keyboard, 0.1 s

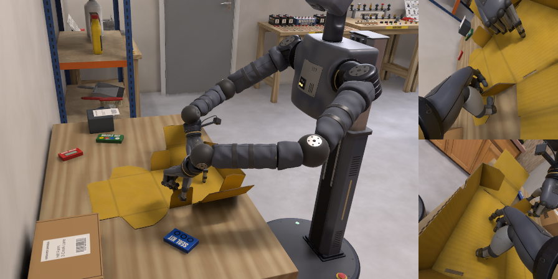R -6 762 1249, -1 100 0, 29 0 -96, 56, tips 15 -1 124, 15 95 125, 6 43 74, -10 41 66, -22 39 59. L -82 729 1044, -22 97 -13, 50 0 -87, 15, tips 17 -25 106, 18 -67 107, 6 -44 74, -10 -40 66, -21 -39 60. Base. Camera 778, 2 45 90, 100 -4 0

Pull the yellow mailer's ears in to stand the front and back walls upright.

R> x2 L> x2 index 0 1 0
